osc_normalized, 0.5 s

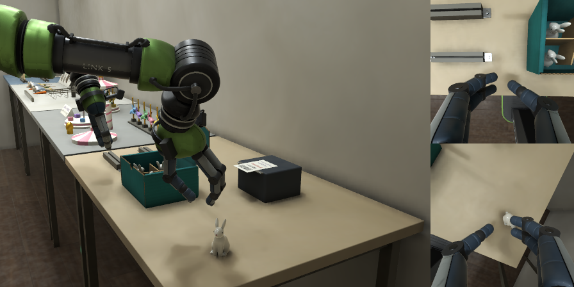R 426 -262 107, 36 0 -93, 53 -82 20, 28, tips 0 -23 145, 12 22 147, -12 22 146. L 386 203 104, 24 3 -97, -10 -99 -6, 17, tips 0 18 145, 12 -16 146, -12 -16 146. Base. Camera 101 -868 382, 49 83 -25, 86 -50 0

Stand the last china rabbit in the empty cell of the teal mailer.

[0.030, -0.140, -0.084, 0.065, 0.005, 0.157, 0.44, 0.000, -0.020, 0.002, 0.000, 0.010, 0.000, 0.000, 0.010, 0.000, 0.001, -0.003, 0.000, 0.000, 0.000, 0.000, 0.73, 0.000, 0.000, 0.000, 0.000, 0.000, 0.000, 0.000, 0.000, 0.000, 0.000, 0.000, 0.000]
